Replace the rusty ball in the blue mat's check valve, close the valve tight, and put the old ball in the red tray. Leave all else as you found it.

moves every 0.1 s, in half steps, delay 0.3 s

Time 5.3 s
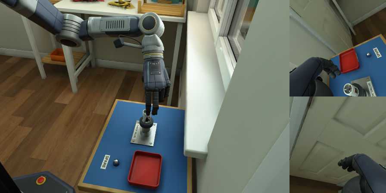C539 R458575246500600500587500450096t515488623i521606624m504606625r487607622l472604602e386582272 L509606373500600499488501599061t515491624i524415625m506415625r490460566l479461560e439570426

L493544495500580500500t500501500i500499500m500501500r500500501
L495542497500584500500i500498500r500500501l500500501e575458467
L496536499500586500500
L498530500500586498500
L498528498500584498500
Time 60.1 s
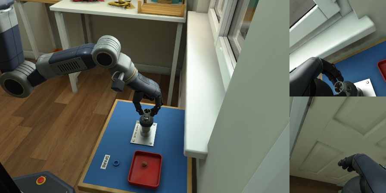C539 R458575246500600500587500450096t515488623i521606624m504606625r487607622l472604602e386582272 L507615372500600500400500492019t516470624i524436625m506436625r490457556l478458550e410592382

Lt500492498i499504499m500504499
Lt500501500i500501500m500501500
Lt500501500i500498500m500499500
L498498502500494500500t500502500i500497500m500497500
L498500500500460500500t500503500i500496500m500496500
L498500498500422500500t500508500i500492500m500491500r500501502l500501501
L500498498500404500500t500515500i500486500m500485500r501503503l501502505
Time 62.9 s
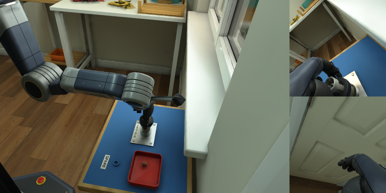C539 R458575246500600500587500450096t515488623i521606624m504606625r487607622l472604602e386582272 L507624373500600501486501401043t515484624i523425625m506425625r490460566l479461559e431587373

L496498503500596500500t502468490i498516496m500515495r500500497
L498498502500604498500t501471492i498516496r500500497l501500497
L498498502500604498500t500476494i498513498m500512497r500500497
L498498500500598498500t499481496i499511498m500510498r500500497l500500498
L498498500500590498500t498486497i499508499m500507499r500500497l500500498
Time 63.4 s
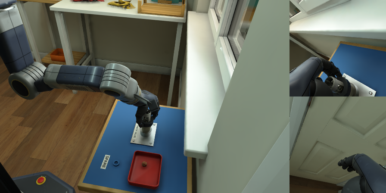C539 R458575246500600500587500450096t515488623i521606624m504606625r487607622l472604602e386582272 L507624372499600500426499433039t517480624i524426625m506426625r490460563l479461557e418591380

L498498500500588498500t498490498i499506499m500506499l500500498
L498498502500588500500t498493499i499505499m500505499r500499498l500499498
L498500502498590500500t498495499i499504499m500504499
L498500500498596500500t498493499i499506499m500505499
L496498501498604500500t499489498i499507499m500506498r499499499l500499499
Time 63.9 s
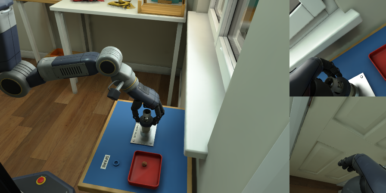C539 R458575246500600500587500450096t515488623i521606624m504606625r487607622l472604602e386582272 L507624372500600501401500516040t516481624i524425625m506426625r490460558l479461553e407592383

L498498502498606500500t499485498i499509499m500508498
L498498502498606500500t500484497i499509499m500509498r499499499l500499499
L498498500500606502500r500499499l500499499
L498498500500606502500t500486497m500508498
L498498502498606502500t499488498i499507499m500506499r500499499
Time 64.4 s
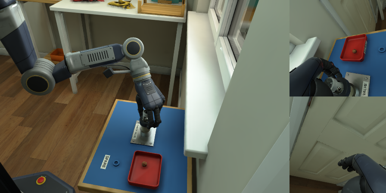C539 R458575246500600500587500450096t515488623i521606624m504606625r487607622l472604602e386582272 L507624372501600500455500589040t515481624i524426625m506426625r490458557l478459552e423590384

L498498500498606502500t499489498
L498498500500606500500i500506499
L496498501500602500500t499490499
L498498500500592502500t499491499m501505499e558448505
L498498500502584502500t499492499i499505499e550450515
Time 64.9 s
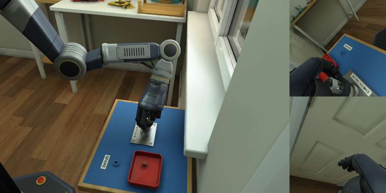C539 R458575246500600500587500450096t515488623i521606624m504606625r487607622l472604602e386582272 L508624372500600499552500585040t515481624i524426626m506426625r490457556l478458551e448579390

L496498503500560500500t499493499i499503499m500503499r500500501l500500501e534464516
L496498503500526500500l501500501
Lt500492499m500504499
hold
Lt501490499i499505500m501505499
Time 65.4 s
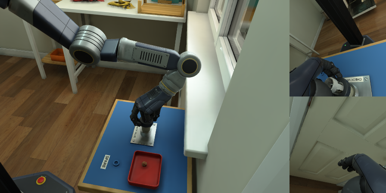C539 R458575246500600500587500450096t515488623i521606624m504606625r487607622l472604602e386582272 L507624373500600500596500529041t514482624i524426625m506426625r490457556l478458551e461567393

L498498500500496500500t500495500i500502500m500502500
L498498500500494500500t500501500i500499500m499500500
L498498500500478500500t500502500i500498500m500498500
L498498500500454500500t500503500i500497500m500497500
L498498498500428498500t500504500i500496500m500496500
L496498499500408498500t501505500i500495500m500494500r500501502l500501501
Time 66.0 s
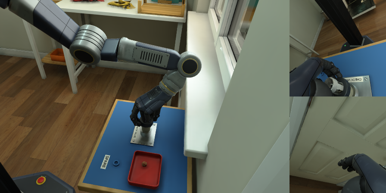C539 R458575246500600500587500450096t515488623i521606624m504606625r487607622l472604602e386582272 L507624373499600500595500531042t514482625i524425625m506425626r490457557l479458552e462567393

L496500501500398500500i500496500r500500504l500500503
L498498500500396500500m501497500r500501504l500501504
L498498500500396500500l500501502
L496498499500396500500r500500502l501503504
L496498499500396500500r500500502l501502503
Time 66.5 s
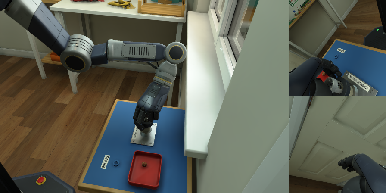C539 R458575246500600500587500450096t515488623i521606624m504606625r487607622l472604602e386582272 L507624373500600500551500586054t515488625i524420625m506418626r490458559l478459553e450577396

L498500498500396500500l501501504
L498500498500396500500r500500502l500500502
L498498498502394500500r500500502
L498498498502398498500t500499500
L498498498500406498500r500501501
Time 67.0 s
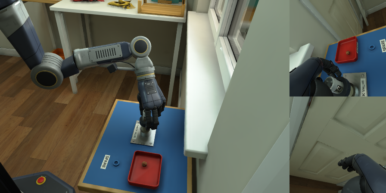C539 R458575246500600500587500450096t515488623i521606624m504606625r487607622l472604602e386582272 L507624373500600500455500589055t515489625i524419625m506418626r490458563l479461558e425589389

L500500498500410500500r500501501
L500500498502412500500
L499500496502412500500r500501501
L499500496500410500500
L500500498500406500500
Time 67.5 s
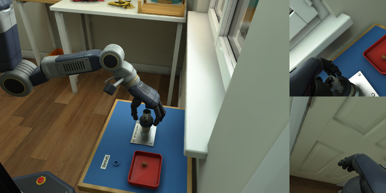C539 R458575246500600500587500450096t515488623i521606624m504606625r487607622l472604602e386582272 L507624373500600500401500516055t515488625i524419625m506418626r490459565l479461559e407592384

L500500500502402500500
L500500500502398502500e590488489
L500498498500394502500
L498498500500394502500
L498498498500426502500
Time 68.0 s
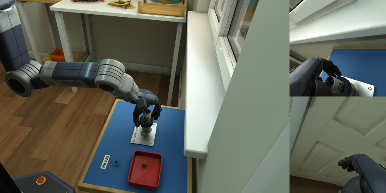C539 R458575246500600500587500450096t515488623i521606624m504606625r487607622l472604602e386582272 L507624373501600500425500434055t515488625i524419625m506418626r490460566l479461559e415591383

L498496498500470502500
hold
L496498501500500502500
Lt500499500i500502500m500502500
Lt500495500i500505500m500506500
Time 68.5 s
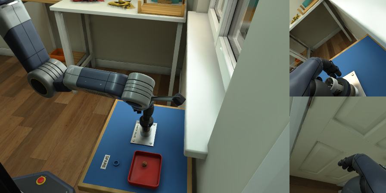C539 R458575246500600500587500450096t515488623i521606624m504606625r487607622l472604602e386582272 L508624373501600500489500401055t515488625i524419625m506418626r490460566l479461559e433587377

L498500500
L496500501500502500500i500505500m500506500
Lt500496500i500504500m500504500
L496500501500504500500t500496500
L498500500500508500500t500492498i499504499m500504498r500500499
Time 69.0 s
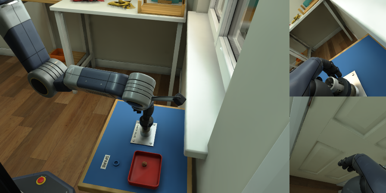C539 R458575246500600500587500450096t515488623i521606624m504606625r487607622l472604602e386582272 L507624373500600500489500401047t515485625i524423625m506422626r490460566l479461559e434587377

L498498500500526500500t501479496i499510498m500510497r500500497l500499498
L498498500500548500500t502472493i498514497m499513496l501500497
L498498500500572500500t501476494i499512498m500511497r500500497l501499497
L498498500500592500500t501477495i499513498r500500497l501499497
L498498500500602500500t500481496i499511498m500509497r500500497
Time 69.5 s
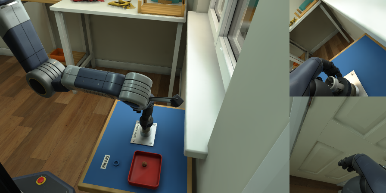C539 R458575246500600500587500450096t515488623i521606624m504606625r487607622l472604602e386582272 L507624373500600500479500402041t516482624i524426625m506427625r490460565l479461559e431588379

L498500498498602498500t499485497i499509498m500508498r500500497l500500498
L498500498498598498500t499489498i499507499m500506499r500500497l500500498
L496498499500592500500t499492499i499506499m500504499l500500498
L496498499500588500500t499494499i499505499m500504499r500499498l500499498
L496500499498588500500t499495499i499505499m500504499
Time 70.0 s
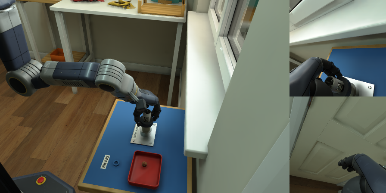C539 R458575246500600500587500450096t515488623i521606624m504606625r487607622l472604602e386582272 L507624373499600500413500451039t516481624i524426625m506427625r490460560l479460555e411592384

L496500499498588500500r499498500l500499500
L496500499498594500500t500493499i499507499m500505499r499498500
L496500499498602500500t500489498i499509499m500507498r499498499l500499500
L496500499498606500500t500487498i499510499m500508498
L494498501498606502500r500499498l500500499e591480540
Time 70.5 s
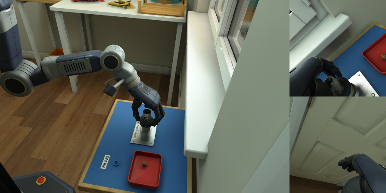C539 R458575246500600500587500450096t515488623i521606624m504606625r487607622l472604602e386582272 L508624373500600501406500533041t515481624i524425625m506426626r490459558l478459552e409592384

L494498501498606502500t501488498i499508499l500500499
L494498501500606502500t502489499i499507499m500506499
L494498501500606502500t501491499i499506499m501505499
L496498501500606502500t501493499i500505499
L496498501500606502500t501494499m501504499
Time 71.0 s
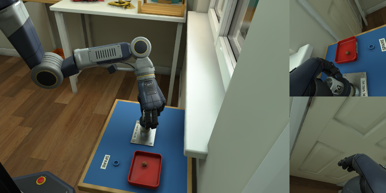C539 R458575246500600500587500450096t515488623i521606624m504606625r487607622l472604602e386582272 L508624372501600500476500597040t514481624i524426626m506426625r490457556l478458552e430588392

L494498501500606502500t501495499i500504499r500501501l501500501
L494498501500606502500m500503499r500501502l501501501
L496498501502602502500t502492499i499504499m500504499
L496496503502568500500t502488498i499505499m500506498
L496496503500526500500t502484497i499507499m500507498r500499499l500499500
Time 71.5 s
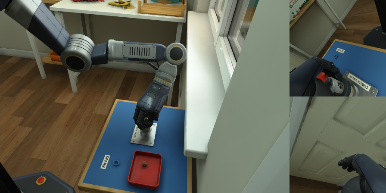C539 R458575246500600500587500450096t515488623i521606624m504606625r487607622l472604602e386582272 L507624372501600499569500572041t514482624i524426625m506426626r490457556l478458551e454574396

Ll500499499
L498498500500500500500m500507498r500499498
Lt502486498
Lt502487498i499506499
Lt502489499i499505500m500505499
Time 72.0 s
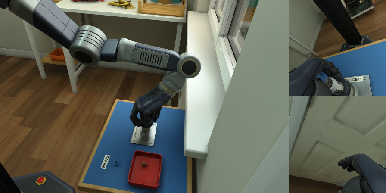C539 R458575246500600500587500450096t515488623i521606624m504606625r487607622l472604602e386582272 L507624373500600500596500529040t514482624i524427625m506427625r490457557l478458552e461567393

L496498501500496500500t501495500i500502500m500502500
L496498501500490500500t500501500i500499500m500499500
L496498501500472500500t500502500i500498500m500498500
L498498500500448500500t501503500i500497500m500497500
L498498500500424498500t501503500i500496500m500496500
L498498500500406498500t501504500i500494500m500494500r500501504l501502502
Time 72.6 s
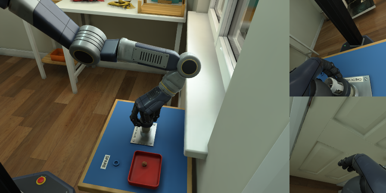C539 R458575246500600500587500450096t515488623i521606624m504606625r487607622l472604602e386582272 L507624373500600500595500531042t514483625i524427626m506426626r490457556l478458551e461568393

L498498500500398500500i500495500r500501503l501502503
L498498498500394500500r500502507l500502505
L496498499500394500500l500500504
L496498499500396500500i500499500r500500504l500500503
L498498498500396500500r500500502
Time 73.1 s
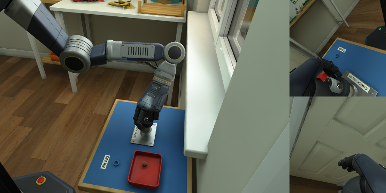C539 R458575246500600500587500450096t515488623i521606624m504606625r487607622l472604602e386582272 L507624373500600500549500587053t515488624i524420626m506419626r490458559l479460553e449578396

L498500498500396500500r500500502l500500502
L498500500500396500500
L498498500500396500500
L498498498502400498500r500501501l501500501
L497498496502406498500
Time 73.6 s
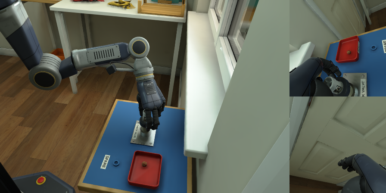C539 R458575246500600500587500450096t515488623i521606624m504606625r487607622l472604602e386582272 L507624373500600500452500587055t515489624i524418626m506418626r490459564l478460557e424590389

L497500496500410500500
L500500498500412500500l500501501
L500500498502412500500
L500500498502408500500
L500500498500406500500
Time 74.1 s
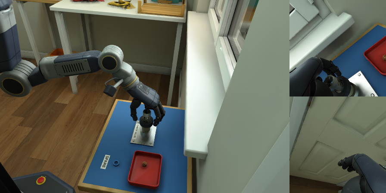C539 R458575246500600500587500450096t515488623i521606624m504606625r487607622l472604602e386582272 L507624373500600500401500512055t515489624i524418626m506418626r490460566l479460559e406592384

L500500498500402502500
L500500498500396502500e595486488
L500498500502394502500
L498498502502398502500
L498496498500434502500
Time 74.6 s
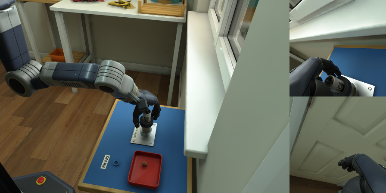C539 R458575246500600500587500450096t515488623i521606624m504606625r487607622l472604602e386582272 L507624373500600499428500431055t515489624i524418626m506418626r490460566l479461560e416591383

hold
L496498499500496502500
hold
hold
L500500500t500496500i500503500m500504500
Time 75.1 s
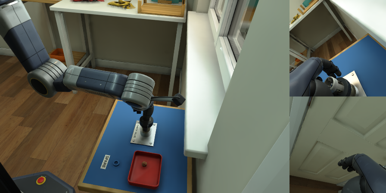C539 R458575246500600500587500450096t515488623i521606624m504606625r487607622l472604602e386582272 L507624373501600500489500401055t515489624i524418626m506418626r490460566l479461560e433587378

Lt500495500i500505500m500505500
L500498502500502500500t500495500m500505500
Lt500495500i500505500m500505500
L498498500500506500500t500496500i500505500
L498498500500512500500t500497499i500502499m500502499
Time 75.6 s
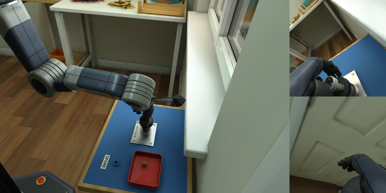C539 R458575246500600500587500450096t515488623i521606624m504606625r487607622l472604602e386582272 L507624372500600500489500401050t515486624i524421626m506421626r490460566l479461560e434587378

L498500500500532500500t501486498i499506499m500506498r500499498l500499498
L498500500500556500500t501476494i499511497m500511496r500500497l501500497
L498498500498580500500t501473493i499512497m500513496
L498498500498596500500i499513497m500514496r500500497l501499497
L498498500500602498500t500476494i499512498m500513497r500500497l501500497
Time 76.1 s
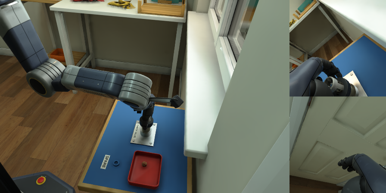C539 R458575246500600500587500450096t515488623i521606624m504606625r487607622l472604602e386582272 L508624373500600501476500403042t516482624i524426625m506426625r490460566l479461560e431588379

L498498500500600498500t500480496i499510499m500511498
L498498500500596498500t499483497i499509499m500509498r500500497l500500498
L498500500500590498500t499487498i498507499m500507498l500500498
L496500501500588498500t499490498i499505499m501506498r500499497l500500498
L496500503498588500500t499493499i499504500m501504499l500499498
